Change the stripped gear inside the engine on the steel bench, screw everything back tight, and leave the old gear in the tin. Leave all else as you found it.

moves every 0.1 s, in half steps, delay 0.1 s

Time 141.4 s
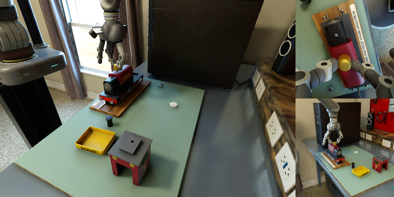C533 R467562419500600500431500572021t500476675i530594677m500521677r470594676e381443416

R482466466500520500500
R465486440500534500500
R453508418500548502500
R449522409500552502500
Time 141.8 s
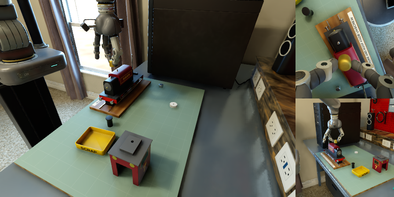C533 R462556411501600500443501582021t500476675i530594677m500521677r470594676e375441418

R449526407500552500500
R447528409500554500500
R449528409500554500500
R449530409498552500500
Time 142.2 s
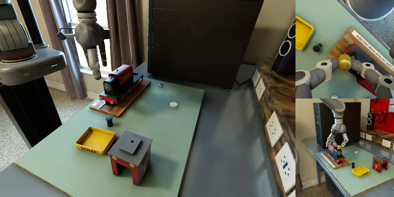C533 R451562391500600500481500598021t500476675i530594677m500521677r470594676e371440417

R451536411498550500500
R455552422500544500500
R463572436500538502500
R471586448498532502500
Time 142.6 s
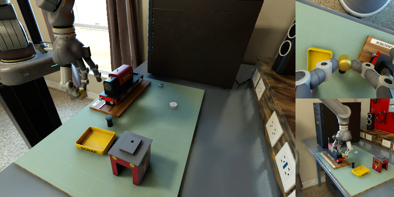C533 R440571372501600501519499598021t500476675i530594677m500521677r470594676e372441411

R478594458498524500500
R484592470498516498500
R490582482498510498500
R496560492498504500500
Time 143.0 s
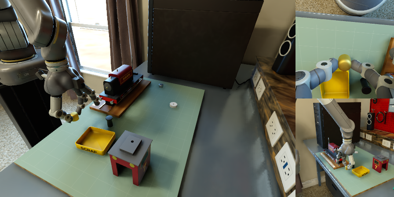C533 R434591362500600500539500592021t500476675i530594677m500521677r470594676e380447398

R500538500
R500524502
R500518502
R500510500
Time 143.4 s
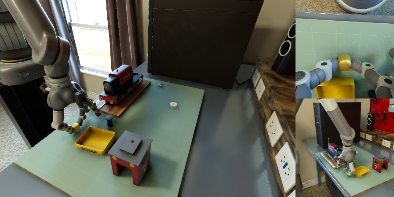C533 R433602361500600500541500591021t500476675i530594677m500521677r470594676e387452392

hold
R500502502
Rm500475490
Rt500512496m500481493
Rt500504499m500493498
Rt500499500m500501500
Rt500498500m500502500
Rt500497500m500503500
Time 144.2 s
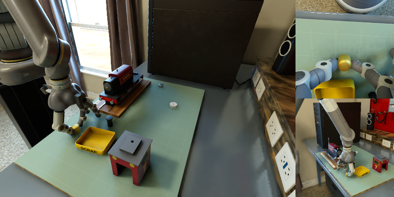C533 R433602361500600500541500591023t500475675i530594677m500522677r470594676e387452392

Rt500497500m500503500
Rt500497500
Ri500510495m500503500r500510495
R500498500i500519490r500519489
